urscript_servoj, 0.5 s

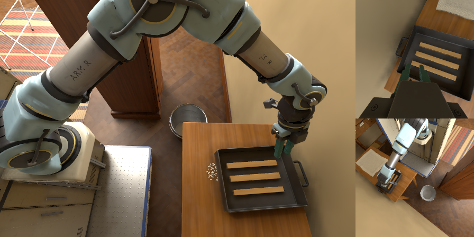R joints 59 52 -37 80 8 41 76, 177 -816 853, -35 -27 -90, -35 93 -14, 24. Torso joints 589. Camera 38 -471 1379, 43 -1 -90, 2 -100 2
servoj([1.0332, 0.9136, -0.6413, 1.3990, 0.1389, 0.7128, 1.3182])
rq_move(179)
set_torso([0.589])

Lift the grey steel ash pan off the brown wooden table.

servoj([1.1842, 1.1430, -0.7074, 0.9781, 0.1917, 0.9757, 1.5147])
